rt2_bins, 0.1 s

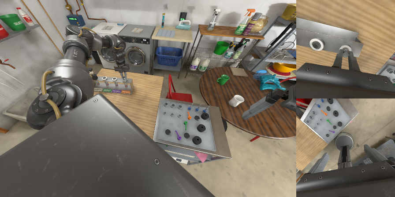R 367 -124 1359, 0 0 -100, 0 -100 0, 110. L 466 648 1014, -1 -1 -100, 58 -82 0, 18. Base. Head 42 53. Camera 105 49 1588, 45 40 -80, 66 -75 0

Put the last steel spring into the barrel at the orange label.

0 128 128 128 128 128 128 0 128 128 128 128 128 128 187 128 128 128 128 128
